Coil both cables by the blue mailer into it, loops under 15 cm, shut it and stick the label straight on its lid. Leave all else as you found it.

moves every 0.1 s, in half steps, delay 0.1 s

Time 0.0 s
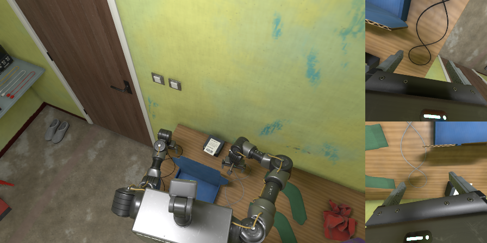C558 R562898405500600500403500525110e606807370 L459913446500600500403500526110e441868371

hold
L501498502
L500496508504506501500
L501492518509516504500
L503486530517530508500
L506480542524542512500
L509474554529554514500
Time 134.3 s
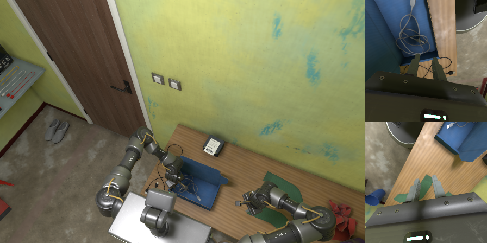C558 R570872341485599506465489593030e621775301 L475915387503600507419507441031e434810416

hold
L485494498498504501500
L465490495496510499497
L434480494493518498500e427476521
L406476492491526496500e392478521
L381474493491532498500e369480515
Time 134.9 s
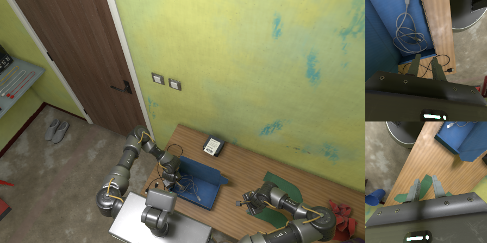C558 R570872341484599506465489593030e621775301 L469913387504600504416505446028e428808418

L368480490492534502500e351500502
L374496491497534505500e368510490
L390518492500530508500
L422552496502522508500
L451580497502512506500
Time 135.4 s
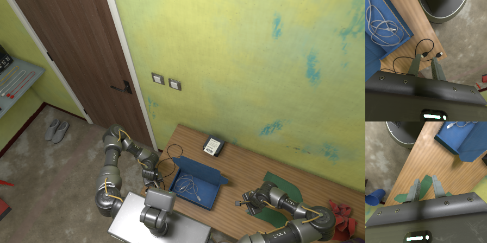C558 R570872341485599506465489593030e621775301 L440910385503600499405502470028e398808418

L477600498501506502500
L492604500
L498598501
L500582500
L500558500
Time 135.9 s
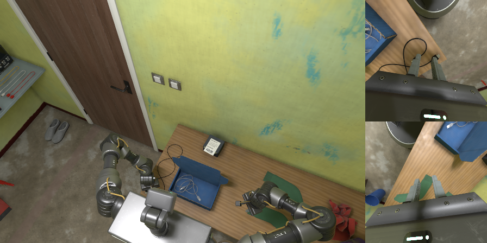C558 R570872341485599506465489593030e621775301 L434932385500600499403500476028e393823412

L502538499
L502518499
hold
hold
hold
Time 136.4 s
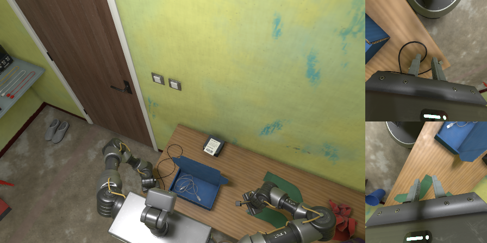C558 R570872341485599506465489593030e621775301 L434941384500600500403500476028e394829410

L500506500
L500514500e510506499
L498526501e521508500
L498532501e530508502
R500500500 L500534500e531510499
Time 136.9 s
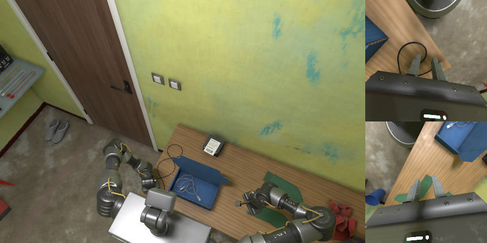C558 R570872341485599506465489593030e621775301 L434944384500600500403500475028e396829410

L500530500e527510499
L500520500
L498510499
hold
hold
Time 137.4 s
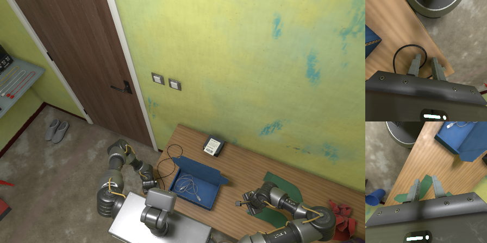C558 R570872341485599506465489593030e621775301 L434950385500600500403500476028e401831410

hold
L500502500500500500472
hold
hold
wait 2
L500502500500500500500
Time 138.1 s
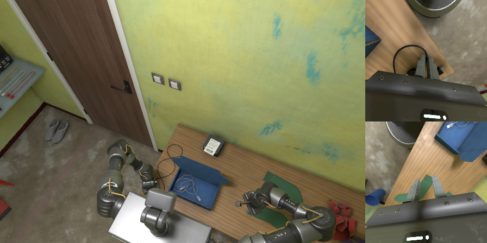C558 R570872341485599506465489593030e621775301 L433950384500600500403500475003e401831410

hold
hold
hold
hold
L500488500
L500472500
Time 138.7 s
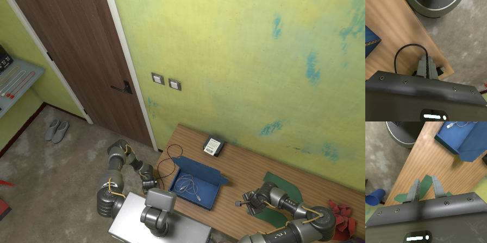C558 R570872341485599506465489593030e621775301 L433950384500600500403500475003e401831410

L502442506
L506416513
L513388530e477426529
L521372544e479416529
L526360561e484398532
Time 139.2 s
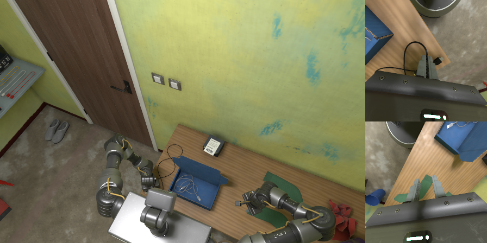C558 R570872341485599506465489593030e621775301 L435935387500600500403500476003e397821414

L531354570e495382533
L531352572e501378527
L531350572498500501500e495376518
L529348564496498495500e481378506
L529342558495496489500
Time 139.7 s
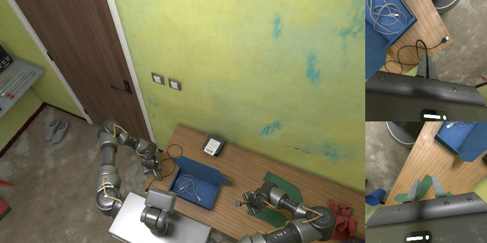C558 R570873341485599506465489593030e621775301 L441901402501600500403501476003e395795420

L526340547491494484500
L524338541488494479500
L523336537486494475500
L523336537486494475500e437420462
L526334538486494475500
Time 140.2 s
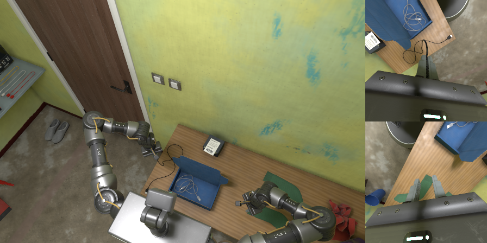C558 R570872341485599506465489593030e621775301 L448863414515599493405512471003e381770416

L526332538486494475500e460430464
L525332536486494475500e469434465
R500498500 L525332536486494475500e480438468
R498492501503500503500 L524334533488496472500e485448471
R494480502506498505511 L523330529489498468500
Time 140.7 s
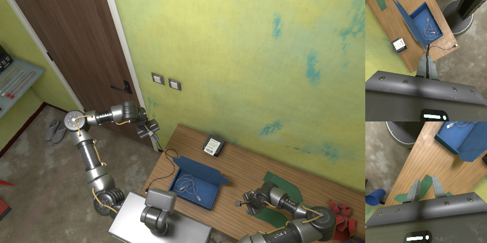C558 R570872341485599506465489593030e621775301 L453823423535592484411528464003e372754407

R488458503510494512500 L518326520491504461500
R481436506511490518521 L515326508495510456500
R475416507515488523500 L510324499498514449500
R471406508517486524511 L507320494501516446500
R471402508518486526500 L504320493500518444500
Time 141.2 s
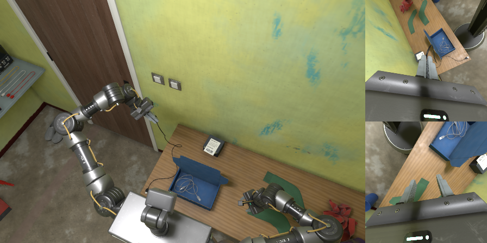C558 R567861342474596512462478590051e623772291 L458782427561575477422553466003e366746401

R472400510518486526510e502482435 L506318492500518444500
R474400510518486526500e501482439 L506318492500518444500e491494490
R474398510518486526507 L504318493500518444500e497498497
R470388511520486527500 L501316489502516443500
R468378511523486529500 L497318484503512445500
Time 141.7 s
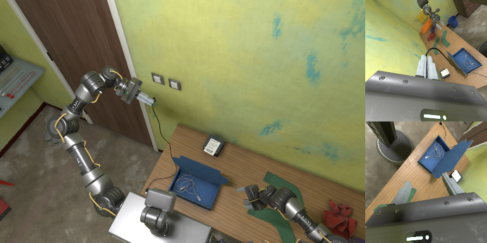C558 R560837344453585522459457580080e624768275 L459739424584542466449582476003e363744398

R464364512527486528500 L494320479504506449500
R462352513531486528500 L491322476503502451500
R462342513534486530500e495494460 L490322474503500451500
R462340513534486530500e495492470 L488322472503500451500
R462338513536486529500e494490481 L488320472503500451500
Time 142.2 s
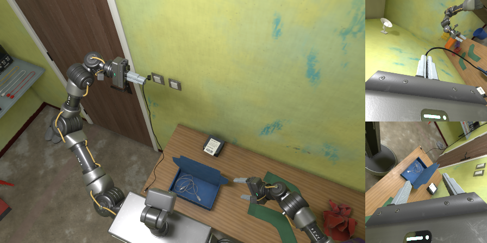C558 R552804347433566533463431562080e623767264 L457697419592508462484597481003e368743400

R462338513536486529500e497492490 L488320472503498453500
R462338513536486529500e498488501 L488322472503498453500
R464342511534486530500e497484511 L489328470504498455500
R464360511529488527500 L499350469501498460500
R468386511525492522500 L513382467499496467500
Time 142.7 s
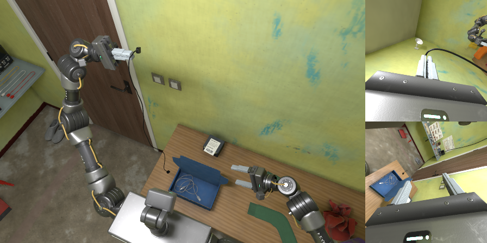C558 R543766350417539539475410536080e622764262 L454655412589475462520597484003e379732399

R468418513517494516500 L532418466498494478500
R471442515514498513500 L546448466496492487500
R471460515509498510500 L554466464496492493500
R472466512509500508500 L555474461496492493500
R472466512508500506500 L557474459496492495500
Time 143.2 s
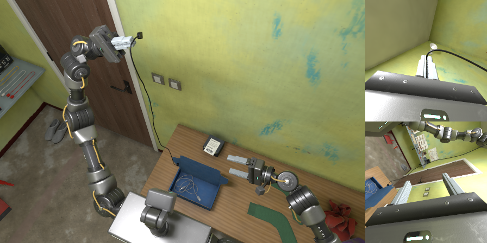C558 R536747352411522540485403521080e622760268 L461636404586460467537592485003e387725397

R474468510508500506500 L557476459496492495500
R474466510508500506500 L557474459496492495500
R474466510508500506500 L557474459496492495500
R474466512508500506500 L555474459496492495500
R474468510508498506500e493480521 L555476459496492495500
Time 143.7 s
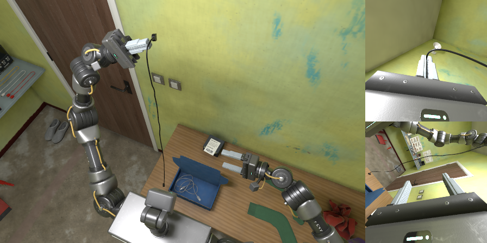C558 R529739355410516541490402515080e621757273 L475630394586456474542590484003e393722396

R474468510508498506500 L555476461496492495500
R474466510508500506500 L557476459496492495500e539478484
R474468512508500506500 L555474459494492495500e541476482
R474468510508500506500 L555474459494492495500e539474478
R474468510508500506500 L555474459497492497500e538474474
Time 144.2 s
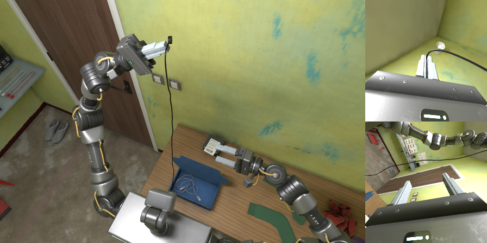C558 R523731358409509541494401508080e620752279 L488624384585452481546587485003e402716392

R474468510508500506500 L555478461497490497500
R476468509508500506500 L551476460496492495500
R476470509506500505500 L548478463496492495500
R481478507505500503500 L536482473497494497500
R487484506 L526488482
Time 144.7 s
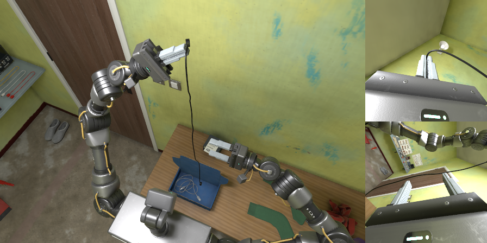C558 R517724360409502541499400502080e618748284 L501619375585448488550585485003e411710386

R494492502502500501500 L512496492499498498500
R496496501 L503498497
hold
hold
hold
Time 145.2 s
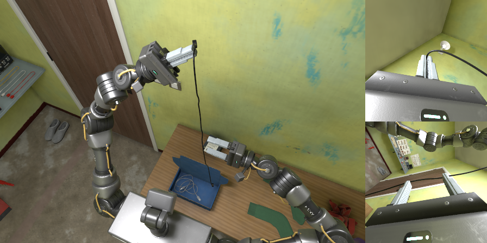C558 R515722361409501541500400501080e617747286 L505617372584447490551585486003e414708383

hold
hold
hold
hold
hold
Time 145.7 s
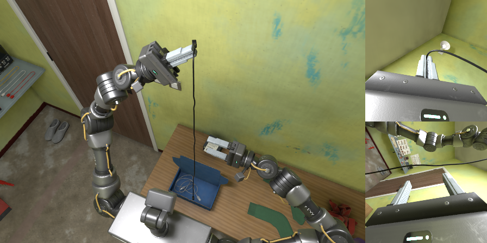C558 R515722361409501541500400501080e617747286 L505617372584447490551585486003e414708383

hold
hold
hold
hold
hold
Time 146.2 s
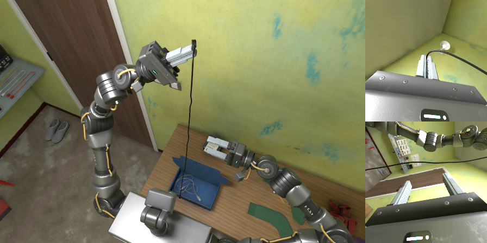C558 R515722361409501541500400501080e617747286 L505617372584447490551585486003e414708383

hold
hold
hold
hold
hold
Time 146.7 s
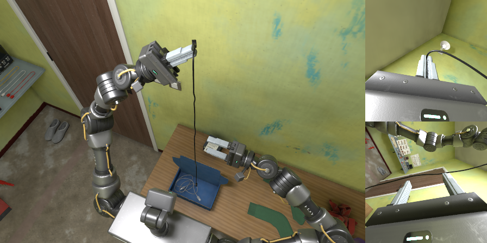C558 R515722361409501541500400501080e617747286 L505617373584447490551585486003e414708383

hold
hold
hold
hold
hold
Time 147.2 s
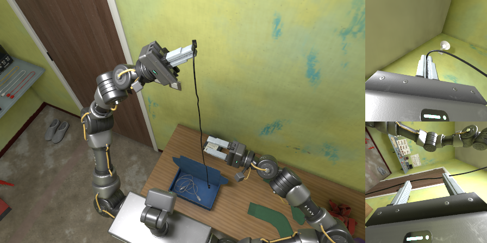C558 R515722361409501541500400501080e617747286 L505617372584447490551585486003e414708383

hold
hold
hold
hold
hold
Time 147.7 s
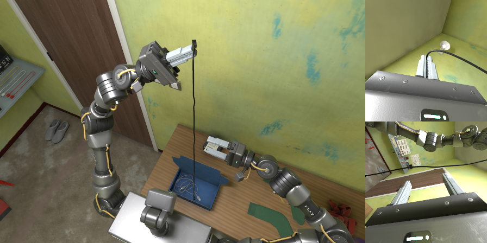C558 R515722361409501541500400501080e617747286 L505617372584447490551585486003e414708383

hold
hold
hold
hold
hold
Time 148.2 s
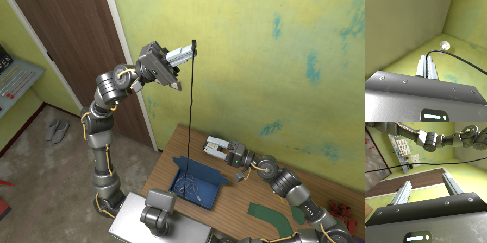C558 R515722361409501541500400501080e617747286 L505617372584447490551585486003e414708383

hold
hold
hold
hold
hold
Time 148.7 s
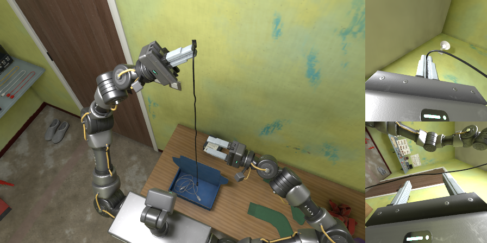C558 R515722361409501541500400501080e617747286 L505617372584447490551585486003e414708383

hold
hold
hold
hold
hold
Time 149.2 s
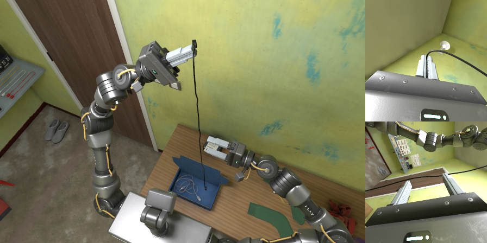C558 R515722361409501541500400501080e617747286 L505617372584447490551585486003e414708383

hold
hold
hold
hold
hold
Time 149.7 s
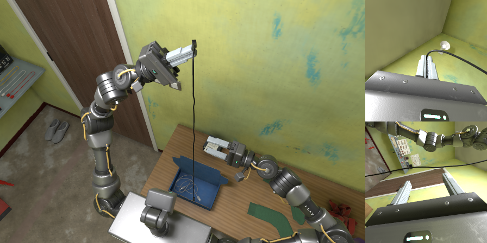C558 R515722361409501541500400501080e617747286 L505617372584447490551585486003e414708383

hold
hold
hold
hold
hold
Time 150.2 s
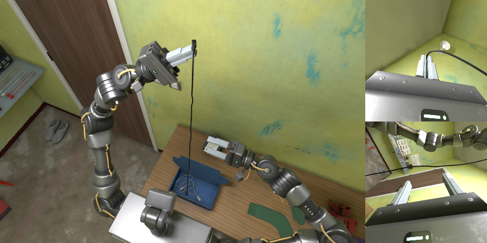C558 R515722361409501541500400501080e617747286 L505617372584447490551585486003e414708383

hold
hold
hold
hold
hold
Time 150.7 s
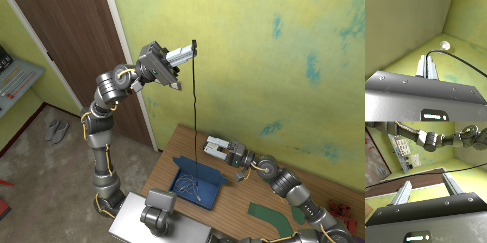C558 R515722361409501541500400501080e617747286 L505617372584447490551585486003e414708383

hold
hold
hold
hold
hold
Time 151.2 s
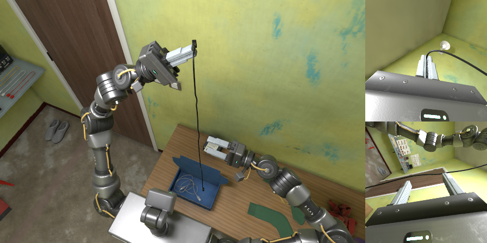C558 R515722361409501541500400501080e617747286 L505617372584447490551585486003e414708383

hold
hold
hold
hold
hold
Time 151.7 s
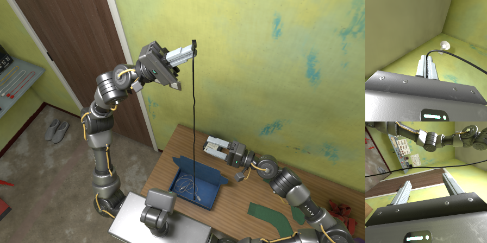C558 R515722361409501541500400501080e617747286 L505617372584447490551585486003e414708383

hold
hold
hold
hold
hold
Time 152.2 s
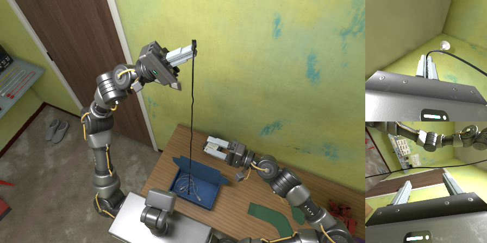C558 R515722361409501541500400501080e617747286 L505617372584447490551585486003e414708383

hold
hold
hold
hold
hold
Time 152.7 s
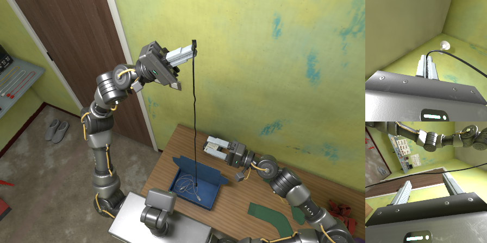C558 R515722361409501541500400501080e617747286 L505617372584447490551585486003e414708383

hold
hold
hold
hold
hold
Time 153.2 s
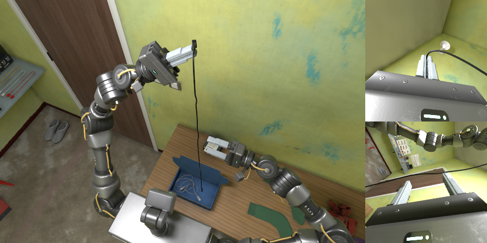C558 R515722361409501541500400501080e617747286 L505617372584447490551585486003e414708383

hold
hold
hold
hold
hold
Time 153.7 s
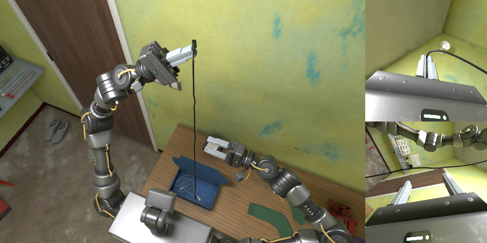C558 R515722361409501541500400501080e617747286 L505617372584447490551585486003e414708383

hold
hold
hold
hold
hold
